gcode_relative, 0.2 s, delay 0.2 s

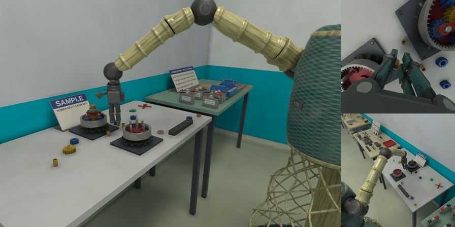R 942 -250 99, 1 -1 -100, 12 -99 1, 15. Base. Camera 715 767 483, -4 -94 -33, -100 3 3

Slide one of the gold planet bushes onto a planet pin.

G91 G1 X-17.8 Y16.0 Z17.8 A0.0 B0.0 C0.0 S0.3
